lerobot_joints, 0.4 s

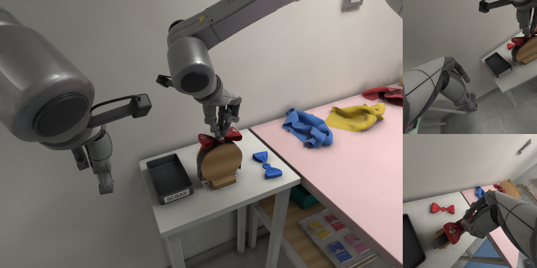R joints 124 37 -114 92 -80 88 -47, 597 -104 170, 1 0 -100, 40 -91 0, 0, tips 17 39 133, 27 62 136, 6 48 131, -11 46 60. L joints 76 71 -39 126 -102 95 -116, 501 180 239, 0 0 -100, -100 8 0, 19, tips 16 -26 123, 17 -76 123, 7 -47 80, -11 -43 72. Torso joints 575. Base. Camera 146 166 520, 75 -36 -56, -47 -88 -7
{"right_j1.pos": 123.6, "right_j2.pos": 36.9, "right_j3.pos": -114.4, "right_j4.pos": 91.6, "right_j5.pos": -79.8, "right_j6.pos": 88.1, "right_j7.pos": -46.9, "right_grip.pos": 0, "right_thumb_x.pos": 16.8, "right_thumb_y.pos": 39.5, "right_thumb_z.pos": 132.8, "right_index_x.pos": 27.4, "right_index_y.pos": 62.5, "right_index_z.pos": 136.1, "right_middle_x.pos": 5.9, "right_middle_y.pos": 48.2, "right_middle_z.pos": 131.0, "right_ring_x.pos": -11.2, "right_ring_y.pos": 46.3, "right_ring_z.pos": 60.3, "left_j1.pos": 75.6, "left_j2.pos": 71.0, "left_j3.pos": -38.6, "left_j4.pos": 125.7, "left_j5.pos": -102.2, "left_j6.pos": 95.3, "left_j7.pos": -115.8, "left_grip.pos": 19, "left_thumb_x.pos": 15.6, "left_thumb_y.pos": -25.8, "left_thumb_z.pos": 122.5, "left_index_x.pos": 17.4, "left_index_y.pos": -75.6, "left_index_z.pos": 123.4, "left_middle_x.pos": 6.7, "left_middle_y.pos": -47.0, "left_middle_z.pos": 80.2, "left_ring_x.pos": -10.8, "left_ring_y.pos": -43.3, "left_ring_z.pos": 71.5, "t1.pos": 575.2, "forward.pos": 0.0, "left.pos": 0.0, "turn_left.pos": 0.0}

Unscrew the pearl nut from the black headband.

{"right_j1.pos": 123.4, "right_j2.pos": 49.9, "right_j3.pos": -111.1, "right_j4.pos": 107.1, "right_j5.pos": -98.5, "right_j6.pos": 64.4, "right_j7.pos": -82.0, "right_grip.pos": 0, "right_thumb_x.pos": 17.1, "right_thumb_y.pos": 47.9, "right_thumb_z.pos": 130.7, "right_index_x.pos": 24.9, "right_index_y.pos": 53.3, "right_index_z.pos": 134.1, "right_middle_x.pos": 5.8, "right_middle_y.pos": 49.2, "right_middle_z.pos": 132.6, "right_ring_x.pos": -11.2, "right_ring_y.pos": 46.3, "right_ring_z.pos": 61.3, "left_j1.pos": 75.7, "left_j2.pos": 70.9, "left_j3.pos": -38.7, "left_j4.pos": 125.5, "left_j5.pos": -102.3, "left_j6.pos": 95.4, "left_j7.pos": -115.9, "left_grip.pos": 19, "left_thumb_x.pos": 15.7, "left_thumb_y.pos": -25.9, "left_thumb_z.pos": 122.6, "left_index_x.pos": 17.3, "left_index_y.pos": -75.7, "left_index_z.pos": 123.4, "left_middle_x.pos": 6.6, "left_middle_y.pos": -47.3, "left_middle_z.pos": 80.7, "left_ring_x.pos": -10.7, "left_ring_y.pos": -43.3, "left_ring_z.pos": 72.0, "t1.pos": 574.5, "forward.pos": 0.3, "left.pos": 0.2, "turn_left.pos": 0.1}
